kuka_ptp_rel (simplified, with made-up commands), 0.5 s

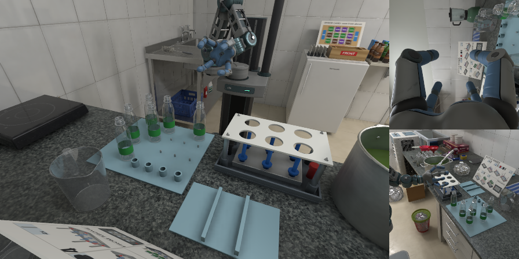R joints 57 -112 16 134 75 -23 -78, 612 -11 318, 99 -14 0, 9 70 -71, 97, tips 0 -58 158, 59 0 157, 0 58 158, -59 0 157. Torso joints 577. Base. Camera 1309 201 484, -78 -30 -55, -37 93 1

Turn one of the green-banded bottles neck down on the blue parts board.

PTP_REL {A1 0.99, A2 -0.76, A3 0.21, A4 -0.71, A5 -0.34, A6 -0.06, A7 -0.58}
GRIP(97.3)
SET_torso({t1 -14.6})
